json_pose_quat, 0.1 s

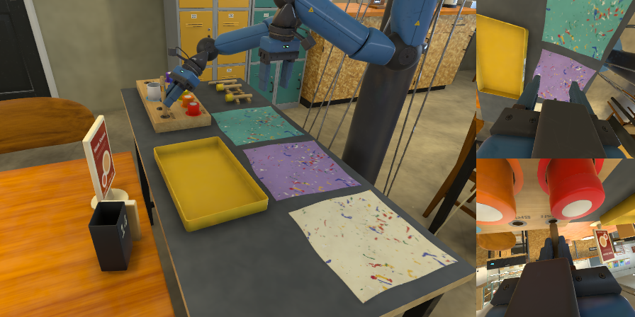R 636 -80 91, 68 34 -65, -44 90 0, 14. L 351 132 214, 4 -3 -100, -96 -26 -3, 60. Base. Camera 663 914 509, -23 -81 -54, -97 24 5
{"right": {"position": [0.636, -0.080, 0.091], "rotation": [0.405, -0.205, 0.886, 0.096], "gripper": 0.014}, "left": {"position": [0.351, 0.132, 0.214], "rotation": [0.001, -0.794, 0.608, -0.023], "gripper": 0.060}, "base": [0.000, 0.000, 0.000]}

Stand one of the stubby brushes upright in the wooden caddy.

{"right": {"position": [0.636, -0.080, 0.084], "gripper": 0.009}}
